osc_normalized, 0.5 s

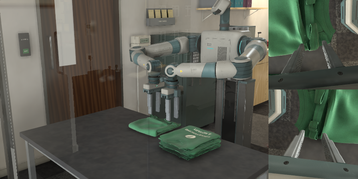R 633 -71 65, 0 0 -100, 100 0 0, 50. L 641 75 64, 0 0 -100, -100 0 0, 51. Base. Camera 1861 1146 610, -64 -73 -23, -75 67 -2

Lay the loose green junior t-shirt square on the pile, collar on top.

[0.000, 0.000, -0.134, 0.000, 0.000, 0.000, 0.21, -0.001, 0.000, -0.134, 0.000, 0.000, 0.000, 0.20, 0.000, 0.000, 0.000]
